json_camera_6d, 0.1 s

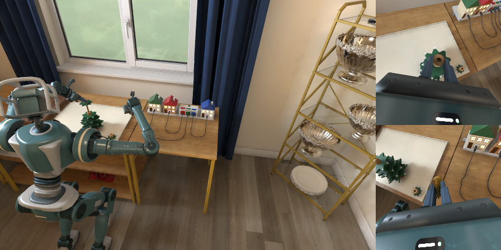R -381 -90 1549, -30 19 94, 91 -23 33, 12. L -710 -171 1568, 41 26 87, 76 43 -49, 25. Base. Camera 1147, 4 -78 -63
{"right": {"position": [-0.381, -0.090, 1.549], "rotation": [-0.278, -0.955, 0.105, 0.914, -0.229, 0.334], "gripper": 0.012}, "left": {"position": [-0.710, -0.171, 1.568], "rotation": [0.505, -0.863, 0.017, 0.758, 0.435, -0.486], "gripper": 0.025}, "base": [0.000, 0.000, 0.000]}

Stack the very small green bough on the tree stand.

{"right": {"position": [-0.381, -0.090, 1.549], "rotation": [-0.278, -0.955, 0.105, 0.914, -0.229, 0.334], "gripper": 0.000}, "left": {"position": [-0.710, -0.167, 1.571], "rotation": [0.506, -0.863, 0.017, 0.758, 0.435, -0.486], "gripper": 0.015}, "base": [0.000, 0.000, 0.000]}
